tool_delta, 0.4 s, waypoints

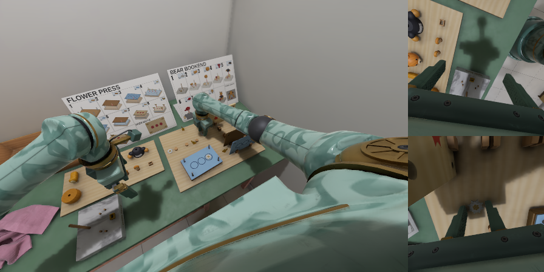R -8 593 491, 0 100 0, 61 0 -80, 36. L -236 407 156, 0 100 0, 55 0 -84, 110. Base. Camera 1441, 0 79 61, 100 0 0

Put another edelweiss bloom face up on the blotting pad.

R500499504 L500500500 B500500500
